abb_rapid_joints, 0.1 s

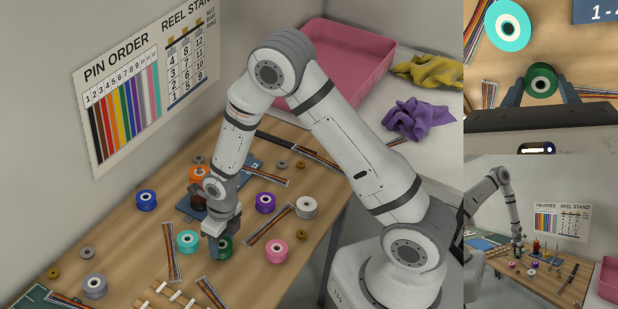R joints 52 44 123 0 14 2, 323 -335 808, 0 0 -100, -81 -59 0, 55. Torso joints 549. Base. Camera 627 495 1896, -27 -70 -66, -93 36 1
MoveAbsJ [52.0,43.6,122.9,0.2,13.6,2.1], vmax, fine, tool0;
g_MoveTo 55.4;
Set_torso [548.6];
Set_base [0.0,0.0,0.0];

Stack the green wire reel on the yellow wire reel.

MoveAbsJ [52.1,42.2,123.2,0.2,14.7,2.0], vmax, fine, tool0;
g_MoveTo 50.9;
